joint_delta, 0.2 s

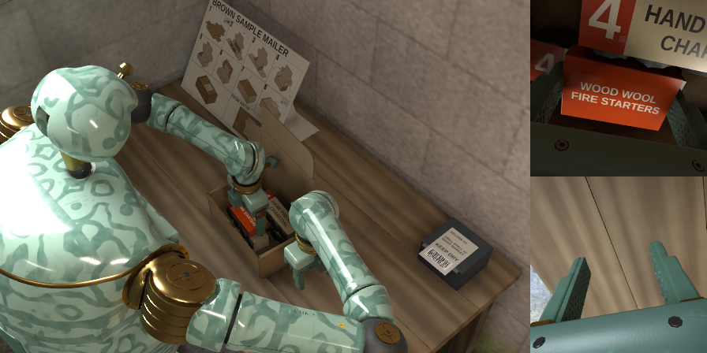R joints 72 53 -81 124 107 -109 24, 382 -210 141, 1 0 -100, 99 -15 1, 57. L joints 71 20 -90 95 96 -101 98, 429 52 56, 0 1 -100, -17 -99 -1, 87. Torso joints 344. Base. Camera -156 -729 1283, 42 52 -74, 75 -66 -4

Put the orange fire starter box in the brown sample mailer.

L501500500501501499501510 B500500500
